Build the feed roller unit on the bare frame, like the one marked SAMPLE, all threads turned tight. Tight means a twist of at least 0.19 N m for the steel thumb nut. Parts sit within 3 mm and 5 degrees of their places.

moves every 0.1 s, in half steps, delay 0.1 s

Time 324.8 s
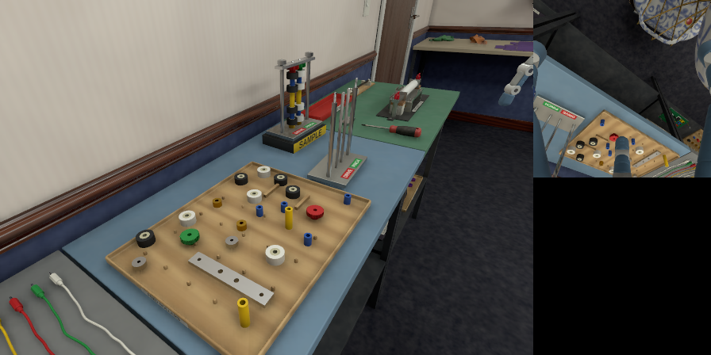C531 R620542379500600500456500410142t500418647i571541647m429541647e645451307

hold
B502501499
B509503496
B518506491
B526508487
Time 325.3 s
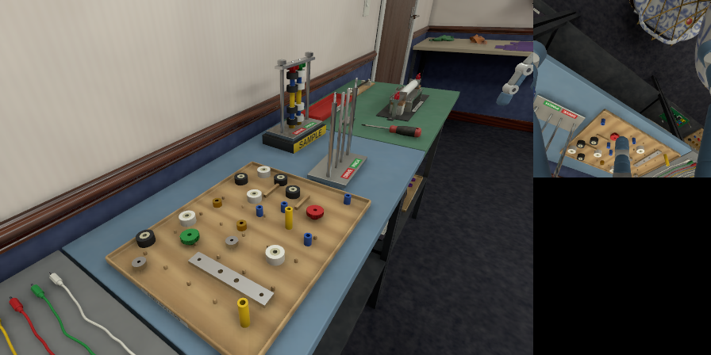C531 R619542379500600500455500411142t500418647i571541647m429541647e644451307

B533511484
B539512482
B543514480
B546514478
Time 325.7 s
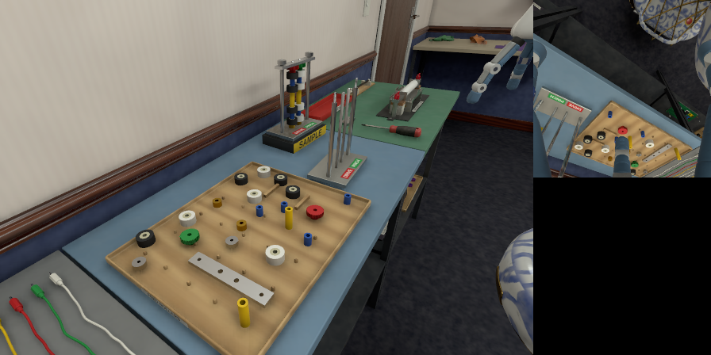C531 R606542383500600500451500413142t500418647i571541647m429541647e630451309

B546514478
B545514478
B541513480
B537512482
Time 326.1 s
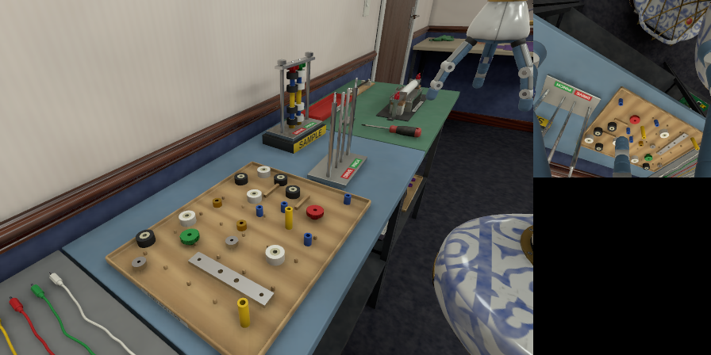C531 R592542389500600500445500417142t500418647i571541647m429541647e610451314

B531510486
B523507489
B514504493
hold
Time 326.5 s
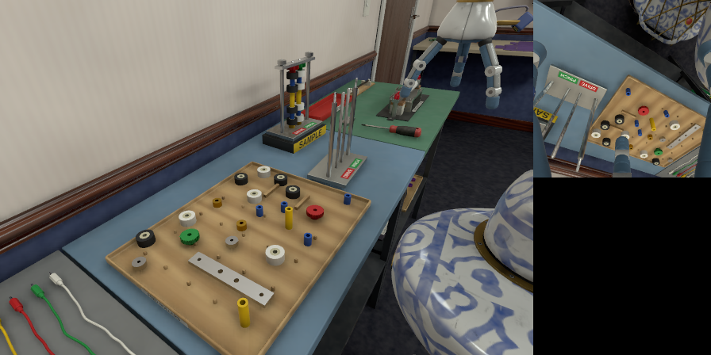C531 R582542393500600500442500419142t500418647i571541647m429541647e596451317

hold
hold
hold
hold
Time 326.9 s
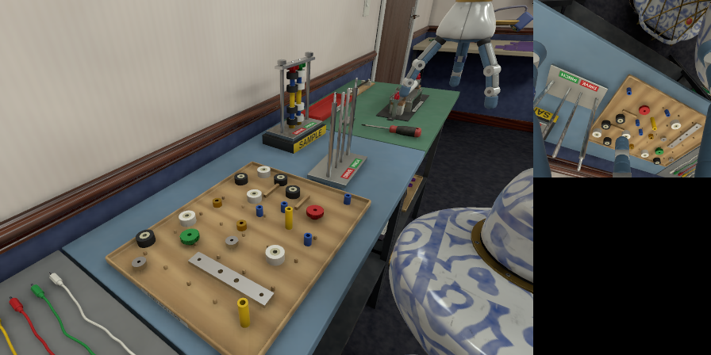C531 R582542393500600500441500419142t500418647i571541647m429541647e595451318

R482508499t500505500i495497500m505497500
R460516500500502500500t500511500i491495500m509495500
R438524501500508500500t500511500i490494500m510494500
R427528499500512500500t500509499i491495499m509495499
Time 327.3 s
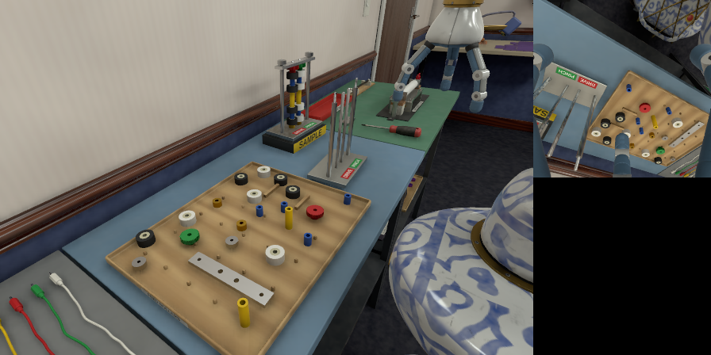C531 R578544393500600500441500419135t500424647i565538647m435538647e594451319

R418532496500514500500t500507500i491495500m509495500
R413532497500516500500t500505500i490494500m510494500
R413532500501516502500t500506500i490494500m510494500
R413534500501516502500t500507500i490494500m510494500
